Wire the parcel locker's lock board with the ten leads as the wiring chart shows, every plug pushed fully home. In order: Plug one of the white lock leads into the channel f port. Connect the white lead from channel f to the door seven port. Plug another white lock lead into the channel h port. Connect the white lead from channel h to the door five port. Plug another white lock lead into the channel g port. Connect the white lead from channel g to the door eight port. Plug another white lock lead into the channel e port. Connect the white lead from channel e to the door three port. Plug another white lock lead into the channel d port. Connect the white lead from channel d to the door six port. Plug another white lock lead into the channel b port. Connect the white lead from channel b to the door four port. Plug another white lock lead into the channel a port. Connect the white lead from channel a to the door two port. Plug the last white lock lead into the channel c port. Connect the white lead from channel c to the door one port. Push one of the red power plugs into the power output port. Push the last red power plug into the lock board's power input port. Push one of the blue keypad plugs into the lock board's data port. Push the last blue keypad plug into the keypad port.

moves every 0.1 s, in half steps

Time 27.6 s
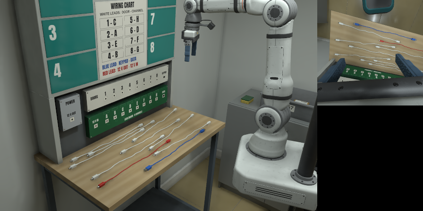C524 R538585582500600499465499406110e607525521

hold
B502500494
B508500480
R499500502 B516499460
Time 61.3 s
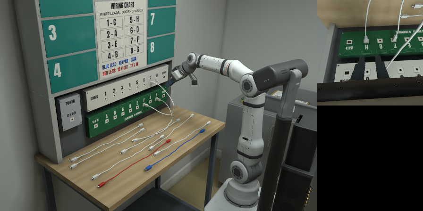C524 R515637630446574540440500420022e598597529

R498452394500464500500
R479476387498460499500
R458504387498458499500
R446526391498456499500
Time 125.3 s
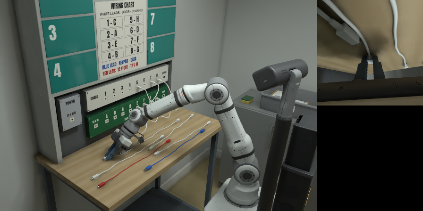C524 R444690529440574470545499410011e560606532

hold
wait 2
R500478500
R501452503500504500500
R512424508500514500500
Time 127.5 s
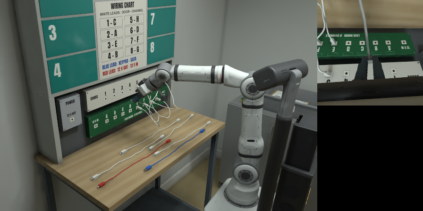C524 R472637576443573538444499417011e595597526

R460490579502530501500
R456496561500518500500
R463498540
R478500520
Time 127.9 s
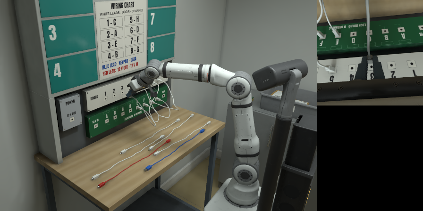C524 R465636586448573544436500423011e583598530

hold
hold
hold
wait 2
R491494508
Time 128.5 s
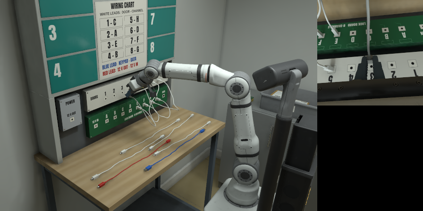C524 R464636587447573544436500423011e582599531

R480488516502500501500
R476492519
R482498517
R485498512
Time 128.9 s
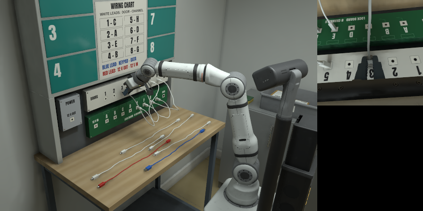C524 R460635590447573544436500423011e577600533

R485500514
R482500517
R479500518
R482500515
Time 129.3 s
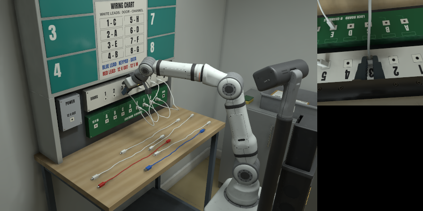C524 R459634592449574543436500423011e574601534

R485502514503500503500
hold
hold
R491500508
R497500503503500503517
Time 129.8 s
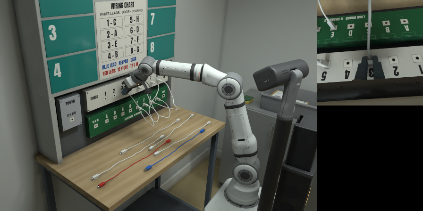C524 R459634591449574543436500423011e574601534

hold
R497498503503500503500
R500500500
R503496497
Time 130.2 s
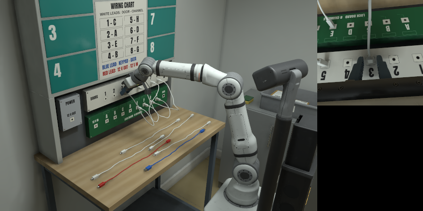C524 R458634592448573544436501424028e575601534

R510480489
R522462480500496500500
R540448457500486500500
R552450440500474500500
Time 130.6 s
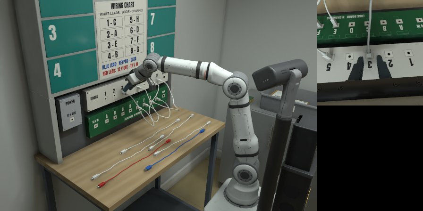C524 R464627586445573541440500420028e580599532

R561470426500466500500
R561496421498462499500
R559524421499460497500
R556540422499458497500
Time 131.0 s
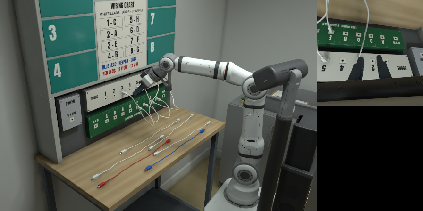C524 R474626572437573528460500408028e597596525

R555554426499460497500
R554562429498460499500
R552570435499460497500
R549576443501460498500
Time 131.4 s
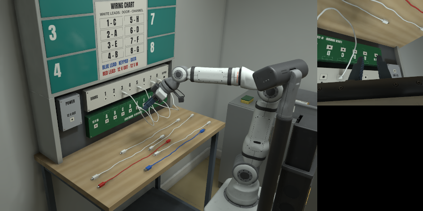C524 R487640557433574507491501400028e611597520

R545584454501460498500
R543590462499460497500
R536592468499460497500
R531590472501460498500
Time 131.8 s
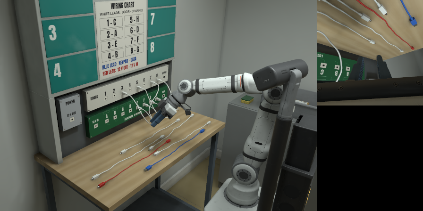C524 R495658549434574488518500402028e616598517

R525586481501460498500
R520582490501460498500
R508574501501458498500
R501564509500458500500
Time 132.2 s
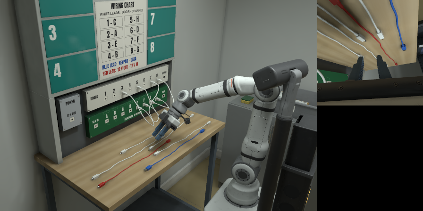C524 R498674547440574470545501411028e608597520

R493552521500462500500
R489540526500464500500
R487526525501472498500
R489516520501480498500
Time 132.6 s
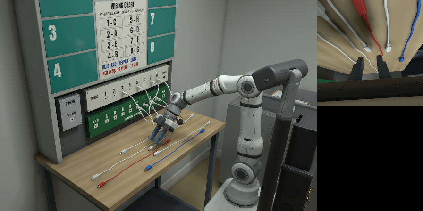C524 R496681552448574458564500423028e595597529

R494506511500490500500
hold
hold
hold
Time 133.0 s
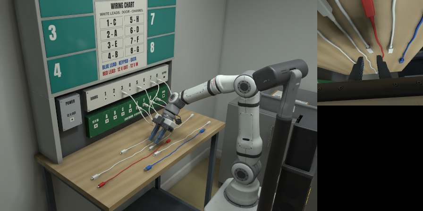C524 R495682553449574456566500425028e592597531

hold
R496518494500498500500
R491534490500496500500
R491542490
R496534494
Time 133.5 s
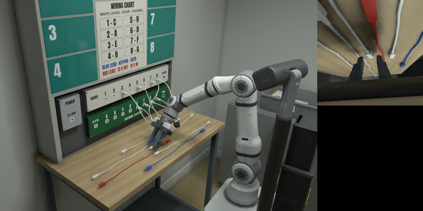C524 R494687552450574455567500426028e589598533

R499518497
hold
R498504499501500498472
hold
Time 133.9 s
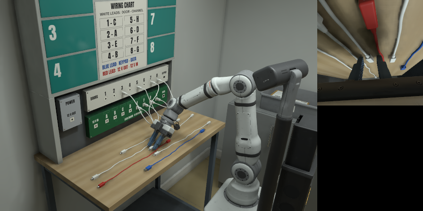C524 R494689551450574455567500426028e588598533

hold
hold
hold
hold
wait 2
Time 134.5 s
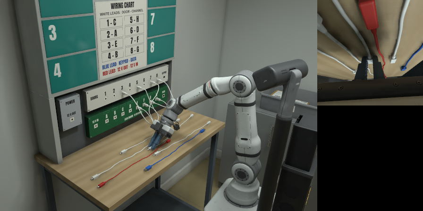C524 R493690551451575455567500426011e588598533

R504480495500502500500
R510458489500506500500
R527444471500518500500
R538446458499530502500
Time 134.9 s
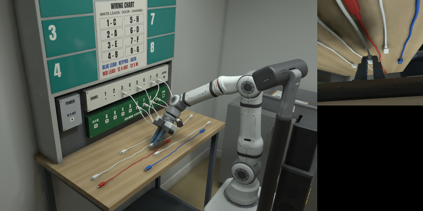C524 R497682548447575459561500421011e595597528

R542452457499538502500
R536458468500540500500
R527468490500540500500
R520474511500540500500
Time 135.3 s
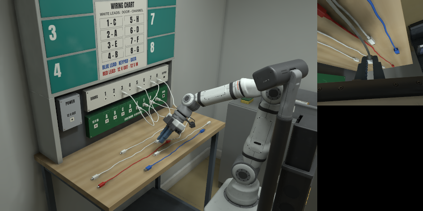C524 R504674543438574476537500407011e614597517

R514478534500540500500
R513480549500542500500
R516482558500542500500
R519482561500542500500
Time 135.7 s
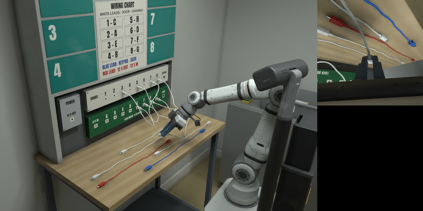C524 R507670553433574494509500400011e621599512

R522480565501540498500
R522480565501540498500
R520482564500542500500
R513482561502542501500
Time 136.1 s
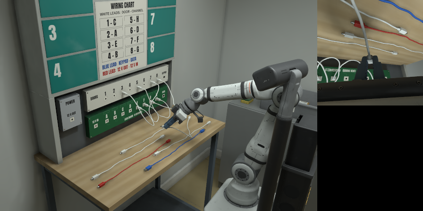C524 R511667566435575513480499402011e624600509

R497484558502542501500
R478488554500542500500
R456494555500542500500
R440498558500540500500
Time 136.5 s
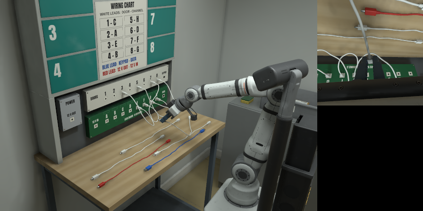C524 R505664577441575531453500412011e619598513

R423500565500538500500
R414500572500534500500
R410500577502522501500
R413502576502512501500
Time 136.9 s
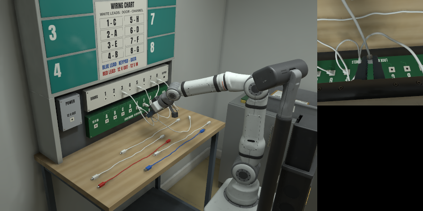C524 R488665591449575542437501422011e600596525

R424500561
R435500541
R446498515
R456500500
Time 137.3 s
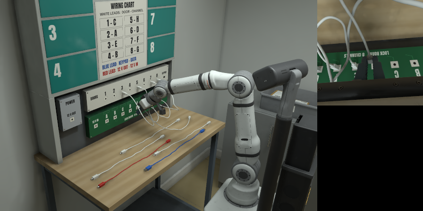C524 R476665598450575543436501423011e585598532

R472500495
hold
hold
hold
hold
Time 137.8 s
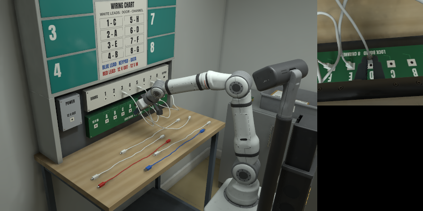C524 R473665598449575543436501423011e583599533

R490498509499500502500
R481496519
R476498521
R482500517
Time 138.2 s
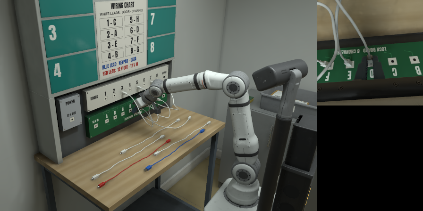C524 R470664600449575543436500423011e580599535

R485498514
R484500516
R482500517
R479502518
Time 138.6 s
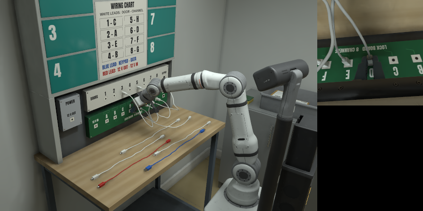C524 R468664602449575542436500423011e577600536

R484502516
hold
hold
hold
R490500509
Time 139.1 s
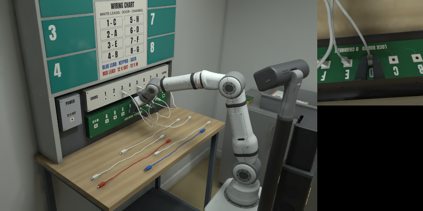C524 R467664602450576542436500423011e576601537

R494500504502500505517
R497500503
hold
R500500500
